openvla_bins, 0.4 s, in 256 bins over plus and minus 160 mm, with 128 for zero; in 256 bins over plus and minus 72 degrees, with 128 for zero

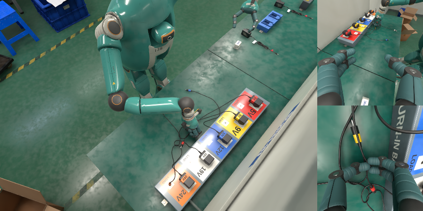R 175 146 1102, 23 64 73, 68 43 -59, 0, tips 0 -8 130, 12 3 131, -12 3 131. L 461 -430 1156, -33 94 4, -92 -33 22, 68, tips 0 43 145, 12 -42 146, -12 -42 146. Base. Camera 1841, -3 -50 -86

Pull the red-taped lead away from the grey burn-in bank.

124 106 101 131 126 131 0 128 128 128 128 128 128 128 128 128 128 128 128 128 128 128 138 128 128 128 128 128 128 128 128 128 128 128 128
